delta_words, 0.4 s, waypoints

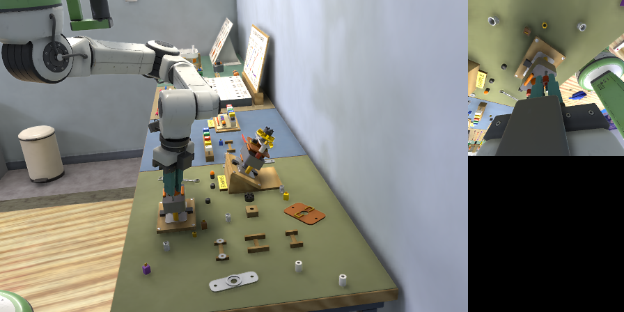R -184 498 961, -16 98 14, -62 1 -78, 13. Base. Camera 608, -2 40 92, 100 6 0

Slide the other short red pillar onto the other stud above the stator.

R down 20 tipaway 0 close 13 B500500500
